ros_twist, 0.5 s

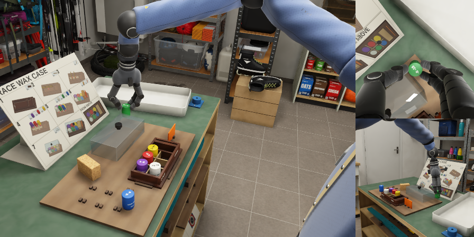R 963 -165 97, 16 -7 -98, -44 -90 -1, 27, tips 0 -26 176, 15 23 178, -15 23 178. Camera 146 590 687, 51 -70 -51, -79 -61 6

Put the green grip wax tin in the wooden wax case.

twist: {linear: {x: -0.152, y: 0.071, z: 0.147}, angular: {x: 0.00, y: 0.00, z: 0.00}}
gripper: {position: 0.012}
thumb: {thumb_x: 0.000, thumb_y: 0.000, thumb_z: 0.000}
index: {index_x: 0.000, index_y: -0.003, index_z: 0.000}
middle: {middle_x: 0.000, middle_y: -0.003, middle_z: 0.000}
